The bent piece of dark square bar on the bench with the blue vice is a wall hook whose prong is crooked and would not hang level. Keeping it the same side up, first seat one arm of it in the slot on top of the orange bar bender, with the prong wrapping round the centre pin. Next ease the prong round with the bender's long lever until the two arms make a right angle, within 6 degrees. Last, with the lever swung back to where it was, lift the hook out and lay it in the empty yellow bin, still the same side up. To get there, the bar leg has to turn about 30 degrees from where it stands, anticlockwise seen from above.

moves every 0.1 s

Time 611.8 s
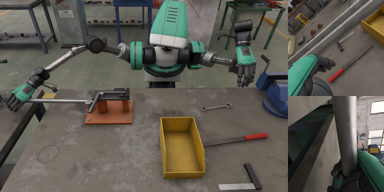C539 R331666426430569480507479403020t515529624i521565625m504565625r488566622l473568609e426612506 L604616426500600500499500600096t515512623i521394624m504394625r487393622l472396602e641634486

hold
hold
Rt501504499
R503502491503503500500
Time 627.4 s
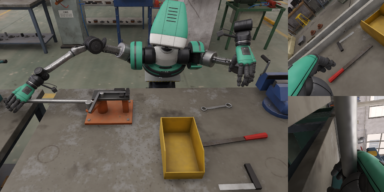C539 R331665425431568476511477403022t515528625i521565625m504565625r488566622l473568609e424614507 L604616426500600500499500600096t515512623i521394624m504394625r487393622l472396602e641634486

Rt502509499
Rt502510499
hold
hold
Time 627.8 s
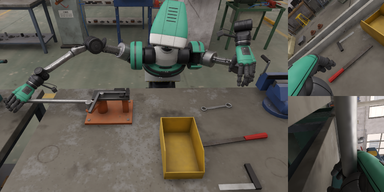C539 R331665425431568476511477403021t515529625i521565625m504565625r488566622l473568609e424614507 L604616426500600500499500600096t515512623i521394624m504394625r487393622l472396602e641634486

hold
hold
hold
hold
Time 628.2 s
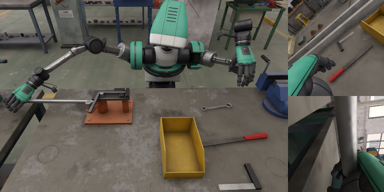C539 R331665425431568476511477403021t515529625i521565625m504565625r488566622l473568609e424614507 L604616426500600500499500600096t515512623i521394624m504394625r487393622l472396602e641634486

Rt502509498
hold
hold
Rt501507499
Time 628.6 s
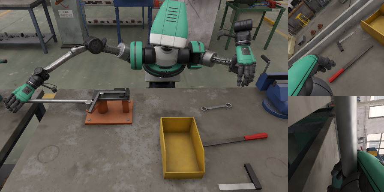C539 R331665425431568476511477403019t515531624i521565625m504565625r488566622l473568609e424614507 L604616426500600500499500600096t515512623i521394624m504394625r487393622l472396602e641634486

hold
Rt501506500
Rt501505500
hold
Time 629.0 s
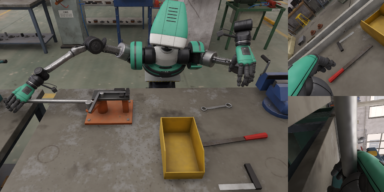C539 R331665425431568476511477403021t515529624i521565625m504565625r488566622l473568609e424614507 L604616426500600500499500600096t515512623i521394624m504394625r487393622l472396602e641634486

hold
Rt502507499
hold
hold
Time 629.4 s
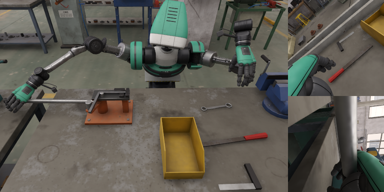C539 R331665425431568476511477403021t515529624i521565625m504565625r488566622l473568609e424614507 L604616426500600500499500600096t515512623i521394624m504394625r487393622l472396602e641634486

hold
hold
hold
hold
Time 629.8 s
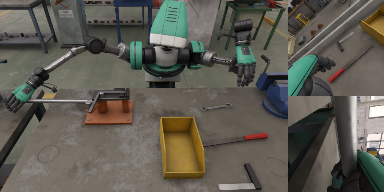C539 R331665425431568477511477403021t515529624i521565625m504565625r488566622l473568609e424614506 L604616426500600500499500600096t515512623i521394624m504394625r487393622l472396602e641634486

hold
hold
hold
hold
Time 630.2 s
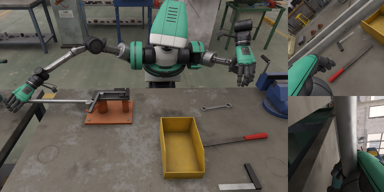C539 R331665425431568477511477403021t515529624i521565625m504565625r488566622l473568609e424614506 L604616426500600500499500600096t515512623i521394624m504394625r487393622l472396602e641634486

hold
hold
Rt501507499
hold
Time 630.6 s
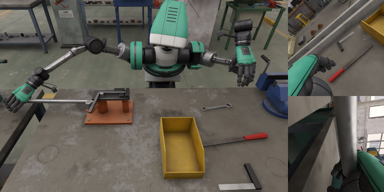C539 R331665425431568477511478403021t515529624i521565625m504565625r488566622l473568609e424614506 L604616426500600500499500600096t515512623i521394624m504394625r487393622l472396602e641634486

R504502487
hold
Rt501506500
hold
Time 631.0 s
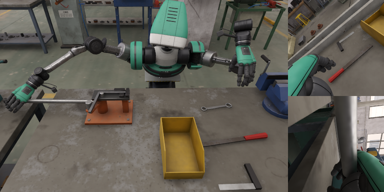C539 R331665425431568476511477403021t515529624i521565625m504565625r488566622l473568609e424614506 L604616426500600500499500600096t515512623i521394624m504394625r487393622l472396602e641634486

hold
hold
Rt502509499
hold
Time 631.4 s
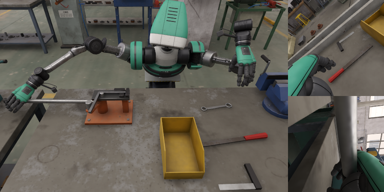C539 R331665425431568476511477403023t515527625i521565625m504565625r488566622l473568609e424614506 L604616426500600500499500600096t515512623i521394624m504394625r487393622l472396602e641634486

Rt502510499
hold
hold
hold
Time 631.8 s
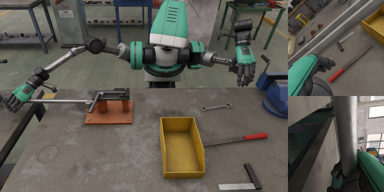C539 R331665425431568476511477403022t515528625i521565625m504565625r488566622l473568609e424614506 L604616426500600500499500600096t515512623i521394624m504394625r487393622l472396602e641634486

Rt501509498
hold
hold
hold
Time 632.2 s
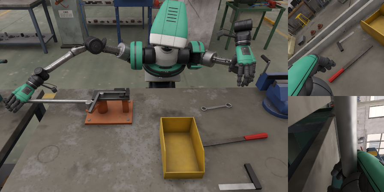C539 R331665425431568476511477403020t515530624i521565625m504565625r488566622l473568609e424614506 L604616426500600500499500600096t515512623i521394624m504394625r487393622l472396602e641634486

hold
hold
Rt502507500
hold
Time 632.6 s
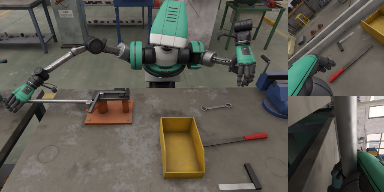C539 R331665425431568476511477403020t515530624i521565625m504565625r488566622l473568609e424614506 L604616426500600500499500600096t515512623i521394624m504394625r487393622l472396602e641634486

Rt502507500
hold
hold
R505502487
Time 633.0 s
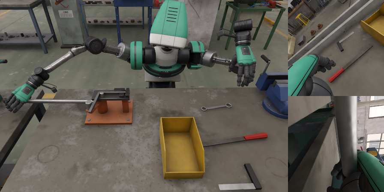C539 R331665425431568476511477403022t515528625i521565625m504565625r488566622l473568609e424614506 L604616426500600500499500600096t515512623i521394624m504394625r487393622l472396602e641634486

hold
hold
Rt501509498
hold
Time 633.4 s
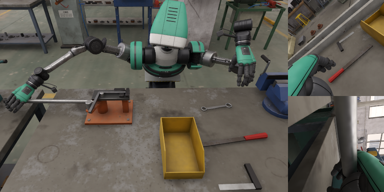C539 R331666425431568476511477403021t515529625i521565625m504565625r488566622l473568609e424614506 L604616426500600500499500600096t515512623i521394624m504394625r487393622l472396602e641634486

hold
hold
hold
hold
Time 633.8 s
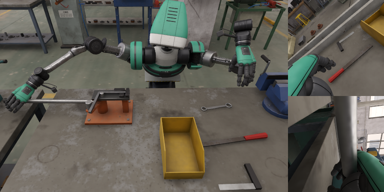C539 R331666425431568476511477403020t515530624i521565625m504565625r488566622l473568609e424614506 L604616426500600500499500600096t515512623i521394624m504394625r487393622l472396602e641634486

Rt502506500
hold
Rt502506500
hold
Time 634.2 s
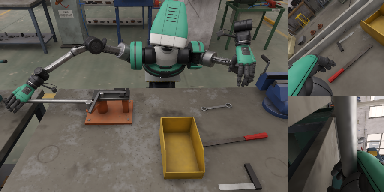C539 R331666425431568476511477403022t515528625i521565625m504565625r488566622l473568609e424614506 L604616426500600500499500600096t515512623i521394624m504394625r487393622l472396602e641634486

hold
hold
Rt502509499
hold
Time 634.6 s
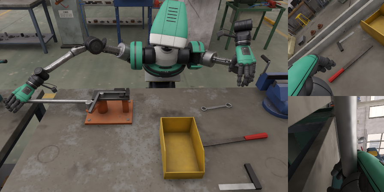C539 R331666425431568476511477403022t515528625i521565625m504565625r488566622l473568609e425614506 L604616426500600500499500600096t515512623i521394624m504394625r487393622l472396602e641634486

hold
hold
hold
R504502487504505500500
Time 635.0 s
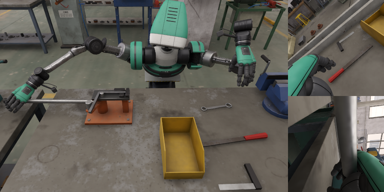C539 R331666425431568476511477403022t515528625i521565625m504565625r488566622l473568609e425614506 L604616426500600500499500600096t515512623i521394624m504394625r487393622l472396602e641634486

hold
Rt502509498
hold
hold
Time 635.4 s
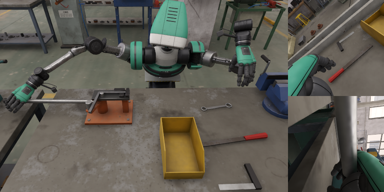C539 R331665424431568476511477403020t515530624i521565625m504565625r488566622l473568609e424614506 L604616426500600500499500600096t515512623i521394624m504394625r487393622l472396602e641634486

hold
hold
Rt501507500
Rt501506500
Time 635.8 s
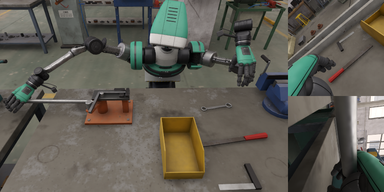C539 R331665424431568476512477403020t515530624i521565625m504565625r488566622l473568609e424614506 L604616426500600500499500600096t515512623i521394624m504394625r487393622l472396602e641634486

hold
hold
hold
R504502487
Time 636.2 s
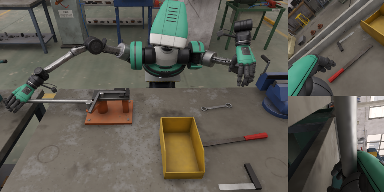C539 R331665424431568476511477403021t515528624i521565625m504565625r488566622l473568609e424614506 L604616426500600500499500600096t515512623i521394624m504394625r487393622l472396602e641634486

hold
hold
hold
hold
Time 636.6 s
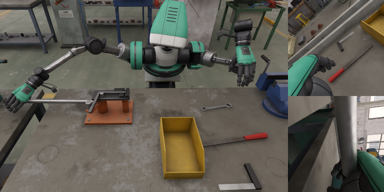C539 R331665424431568476512477403021t515528625i521565625m504565625r488566622l473568609e424614506 L604616427500600500499500600096t515512623i521394624m504394625r487393622l472396602e641634486

hold
hold
Rt501509499
hold
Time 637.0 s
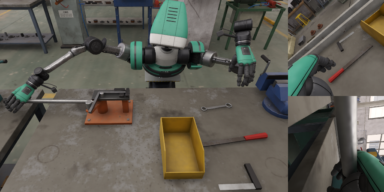C539 R331665424431568476512477403021t515528625i521565625m504565625r488566622l473568609e424614506 L604616426500600500499500600096t515512623i521394624m504394625r487393622l472396602e641634486

hold
hold
hold
hold
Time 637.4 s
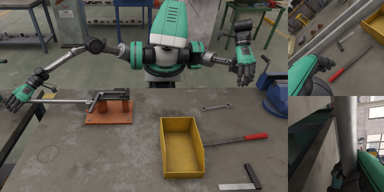C539 R331665424431568476512477403021t515529625i521565625m504565625r488566622l473568609e424614506 L604616426500600500499500600096t515512623i521394624m504394625r487393622l472396602e641634486

hold
hold
hold
hold
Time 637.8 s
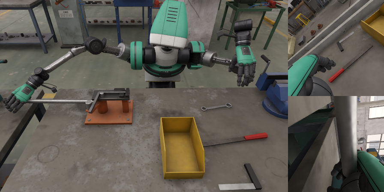C539 R331665424431568476512477403021t515529625i521565625m504565625r488566622l473568609e424614506 L604616426500600500499500600096t515512623i521394624m504394625r487393622l472396602e641634486

hold
hold
Rt502509499
hold
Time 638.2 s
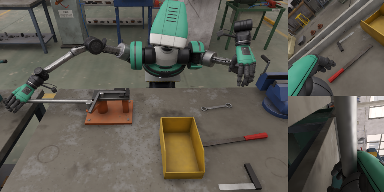C539 R331665424431568476512477403021t515529625i521565625m504565625r488566622l473568609e424614506 L604616426500600500499500600096t515512623i521394624m504394625r487393622l472396602e641634486

hold
hold
hold
hold
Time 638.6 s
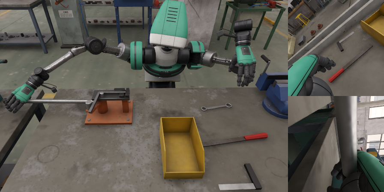C539 R331665424431568476511477403021t515529625i521565625m504565625r488566622l473568609e424614506 L604616426500600500499500600096t515512623i521394624m504394625r487393622l472396602e641634486

R505502487
hold
hold
hold
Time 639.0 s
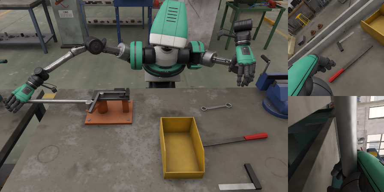C539 R331665424431568476512477403021t515529625i521565625m504565625r488566622l473568609e424614506 L604616426500600500499500600096t515512623i521394624m504394625r487393622l472396602e641634486

Rt501508499
hold
hold
hold
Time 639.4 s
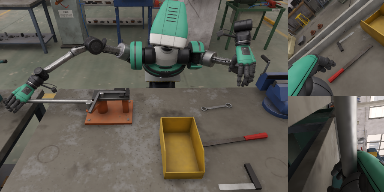C539 R331665424431568476511477403021t515529625i521565625m504565625r488566622l473568609e424614506 L604616426500600500499500600096t515512623i521394624m504394625r487393622l472396602e641634486

hold
hold
hold
hold
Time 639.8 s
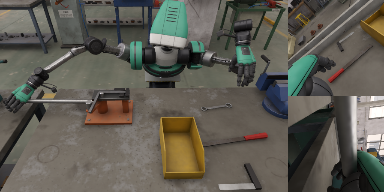C539 R331665424431568476511477403021t515529625i521565625m504565625r488566622l473568609e424614506 L604616426500600500499500600096t515512623i521394624m504394625r487393622l472396602e641634486

hold
hold
hold
hold
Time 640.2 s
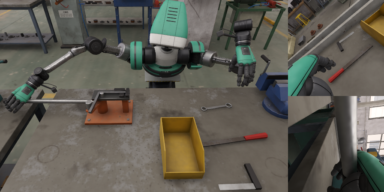C539 R331665424431568476511477403021t515529625i521565625m504565625r488566622l473568609e424614506 L604616426500600500499500600096t515512623i521394624m504394625r487393622l472396602e641634486

hold
hold
Rt502508498
hold
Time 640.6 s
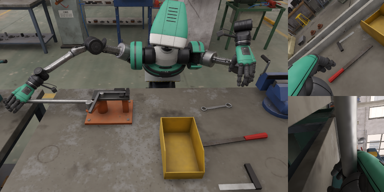C539 R331665424431568476511477403020t515529624i521565625m504565625r488566622l473568609e424614506 L604616426500600500499500600096t515512623i521394624m504394625r487393622l472396602e641634486

Rt502507499
hold
Rt502506500
hold
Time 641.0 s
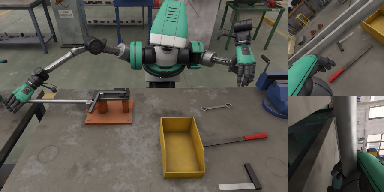C539 R331665424431568476511477403021t515529624i521565625m504565625r488566622l473568609e424614506 L604616426500600500499500600096t515512623i521394624m504394625r487393622l472396602e641634486

hold
hold
hold
hold
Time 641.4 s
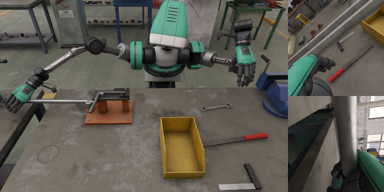C539 R331665424431568476511477403022t515528624i521565625m504565625r488566622l473568609e424614506 L604616426500600500499500600096t515512623i521394624m504394625r487393622l472396602e641634486

Rt501508499
hold
R504502487
hold
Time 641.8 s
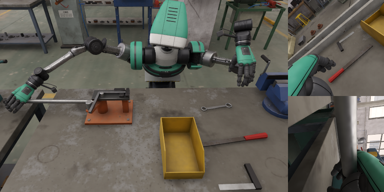C539 R331665424431568476511477403022t515528624i521565625m504565625r488566622l473568609e424614506 L604616426500600500499500600096t515512623i521394624m504394625r487393622l472396602e641634486

Rt502508499
hold
Rt501509499
hold
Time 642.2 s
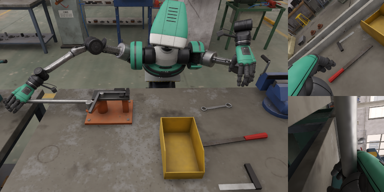C539 R331665424431568476512477403021t515529624i521565625m504565625r488566622l473568609e424614506 L604616427500600500499500600096t515512623i521394624m504394625r487393622l472396602e641634486

hold
hold
hold
R505502487
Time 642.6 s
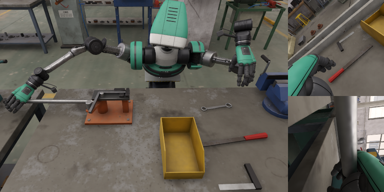C539 R331665424431568476512477403021t515529624i521565625m504565625r488566622l473568609e424614506 L604616426500600500499500600096t515512623i521394624m504394625r487393622l472396602e641634486

hold
hold
hold
hold
